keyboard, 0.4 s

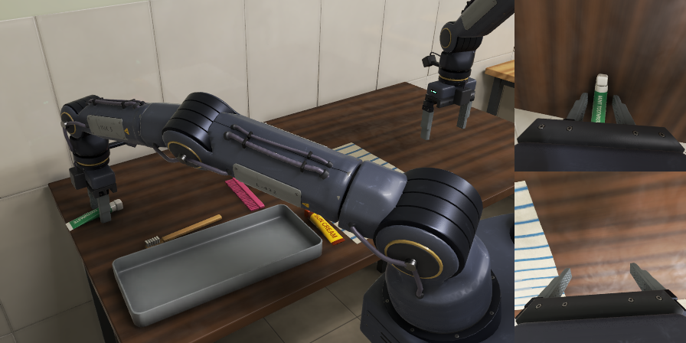R 441 521 1066, 0 100 0, 88 0 47, 110. L -350 587 848, -8 99 6, 58 10 -81, 46. Base. Camera 603, -1 51 86, 100 3 0

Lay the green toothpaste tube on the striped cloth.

R> d1 L> x27
